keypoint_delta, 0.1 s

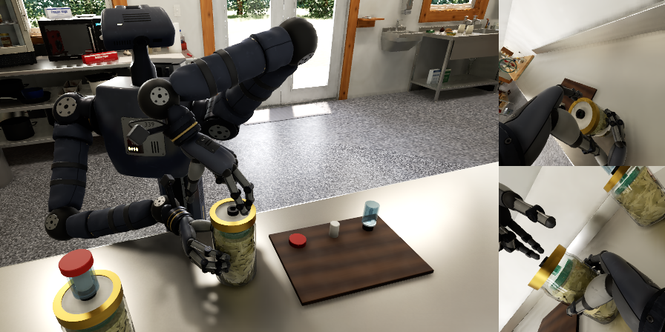R -51 477 536, 98 1 -18, -18 1 -98, 88, tips 13 -3 125, 20 99 126, 3 100 125, -13 99 122, -28 96 106. L -70 363 521, 0 100 0, -95 0 30, 96, tips 15 12 123, 24 -106 124, 6 -106 125, -10 -40 66, -21 -39 60. Camera 568, -1 48 88, 100 2 0

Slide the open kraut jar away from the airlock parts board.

R489498506502499458488497492t502530502i501482502m501492500r501495501l500501500 L499500501500499499500499499t500500500i500500500m500500500r500500500l500500499
